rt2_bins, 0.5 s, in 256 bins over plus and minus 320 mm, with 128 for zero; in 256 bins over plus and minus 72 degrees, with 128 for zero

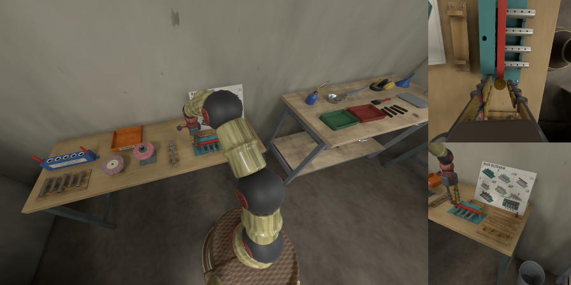R 672 63 68, 0 1 -100, -100 1 0, 36. Camera 50 165 841, 58 -23 -78, -36 -93 0

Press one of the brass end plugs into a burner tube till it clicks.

0 128 128 132 128 128 128 186
